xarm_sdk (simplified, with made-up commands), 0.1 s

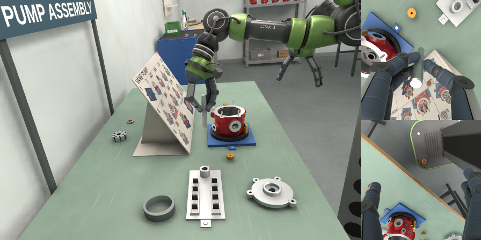R 154 -25 1003, 0 0 -100, -99 12 0, 126, tips 0 -75 146, 12 74 147, -12 74 147. L 312 380 1014, -3 -1 -100, 34 94 -2, 3, tips 0 11 144, 12 -9 146, -12 -9 146. Base. Camera -120 1002 1319, 59 -69 -41, -79 -61 -9
right.set_servo_cartesian([154.1, -25.2, 1002.6, 179.9, 0.1, -96.9])
right.set_gripper_position(850)
right.move_thumb(0.0, -75.0, 145.9)
right.move_index(11.5, 73.7, 146.8)
right.move_middle(-11.5, 73.6, 146.9)
left.set_servo_cartesian([312.2, 379.9, 1013.8, -178.8, -1.5, 160.1])
left.set_gripper_position(19)
left.move_thumb(0.0, 10.9, 144.1)
left.move_index(11.5, -9.1, 146.1)
left.move_middle(-11.5, -9.0, 146.1)
base.move(0.0, 0.0, 0.0)

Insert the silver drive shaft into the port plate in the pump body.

right.set_servo_cartesian([153.9, -25.1, 1002.7, 179.9, 0.1, -96.9])
right.move_thumb(0.0, -74.3, 145.9)
right.move_index(11.5, 73.6, 146.9)
right.move_middle(-11.5, 73.5, 147.0)
left.set_servo_cartesian([327.9, 311.6, 1034.9, -178.2, -0.5, 136.0])
left.set_gripper_position(0)
left.move_thumb(0.0, 2.4, 140.5)
left.move_index(11.5, -2.2, 143.2)
left.move_middle(-11.5, -2.1, 143.4)
base.move(0.0, -0.1, 0.0)
